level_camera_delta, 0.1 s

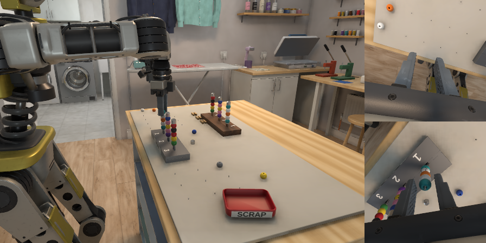R -74 274 891, 0 100 0, 24 0 97, 30. L -145 195 1120, -1 100 0, 39 0 -92, 30. Base. Camera 1213, 0 33 94, 100 0 0

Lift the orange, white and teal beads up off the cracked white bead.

R500519500500500500500 L500500500 B500500500
